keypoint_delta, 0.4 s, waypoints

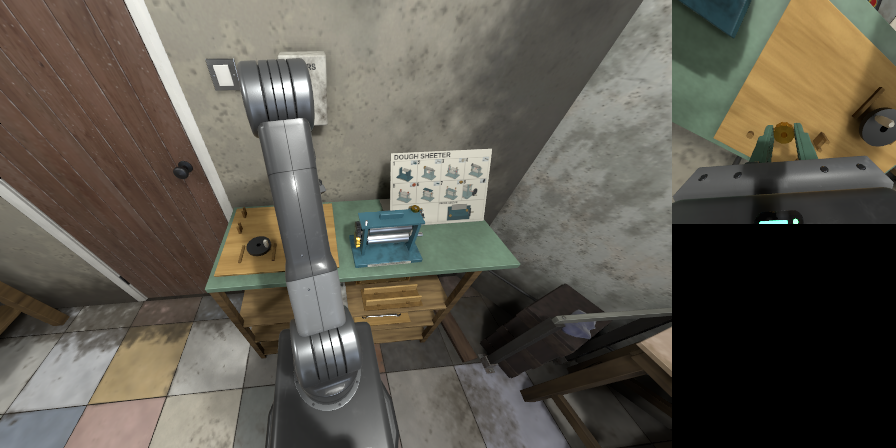R -105 569 658, -1 100 1, -71 0 -71, 28. Base. Head -5 44. Camera 684, 0 70 71, 100 0 0

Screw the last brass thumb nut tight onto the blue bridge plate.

R591437413474500485528500515 B500500500
